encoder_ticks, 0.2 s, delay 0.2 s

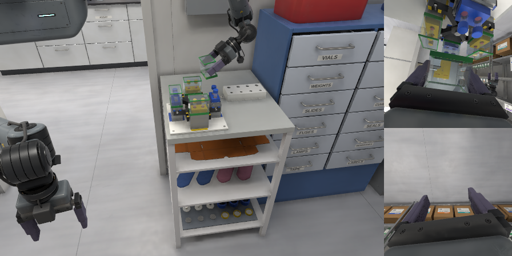R joints 20 -7 -42 82 37 -104 6, 463 14 132, 0 0 -100, 0 100 0, 94. L joints -21 97 -105 73 64 71 32, -77 580 228, -4 -80 -60, 100 -5 0, 83. Torso joints 609. Base. Camera 904 200 679, -77 24 -59, 31 95 -1
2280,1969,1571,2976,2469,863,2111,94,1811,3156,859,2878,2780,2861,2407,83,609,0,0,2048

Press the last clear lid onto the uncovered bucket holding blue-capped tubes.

2280,1968,1572,2976,2468,863,2111,94,2080,3123,703,2811,2661,2981,2362,73,609,0,0,2048
